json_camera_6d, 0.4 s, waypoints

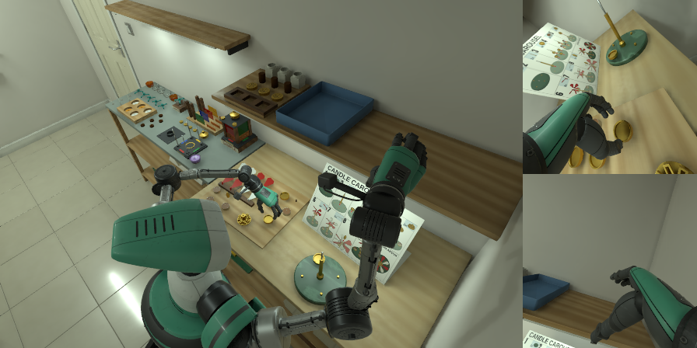R 266 -28 648, 23 -8 97, 51 -84 -19, 96, tips 15 -12 123, 21 106 124, 4 106 125, -13 107 122, -28 104 102. L 32 175 1343, 8 70 71, -88 -29 38, 50, tips 15 -14 124, 24 -79 125, 6 -80 125, -10 -40 66, -21 -39 60. Base. Camera 1133, -9 -71 -70
{"right": {"position": [0.266, -0.028, 0.648], "rotation": [-0.826, -0.542, 0.154, 0.512, -0.837, -0.194], "gripper": 0.096, "thumb": [0.015, -0.012, 0.123], "index": [0.021, 0.106, 0.124], "middle": [0.004, 0.106, 0.125], "ring": [-0.013, 0.107, 0.122], "little": [-0.028, 0.104, 0.102]}, "left": {"position": [0.032, 0.175, 1.343], "rotation": [-0.474, 0.652, -0.592, -0.877, -0.291, 0.382], "gripper": 0.050, "thumb": [0.015, -0.014, 0.124], "index": [0.024, -0.079, 0.125], "middle": [0.006, -0.080, 0.125], "ring": [-0.010, -0.040, 0.066], "little": [-0.021, -0.039, 0.060]}, "base": [0.000, 0.000, 0.000]}

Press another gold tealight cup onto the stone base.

{"right": {"position": [0.266, -0.028, 0.648], "rotation": [-0.826, -0.542, 0.154, 0.512, -0.837, -0.194], "gripper": 0.096, "thumb": [0.015, -0.012, 0.123], "index": [0.021, 0.106, 0.124], "middle": [0.004, 0.106, 0.125], "ring": [-0.013, 0.107, 0.122], "little": [-0.028, 0.104, 0.102]}, "left": {"position": [0.032, 0.179, 1.347], "rotation": [-0.475, 0.650, -0.593, -0.876, -0.286, 0.388], "gripper": 0.050, "thumb": [0.015, -0.014, 0.124], "index": [0.024, -0.079, 0.125], "middle": [0.006, -0.080, 0.125], "ring": [-0.010, -0.040, 0.066], "little": [-0.021, -0.039, 0.060]}, "base": [0.000, 0.000, 0.000]}
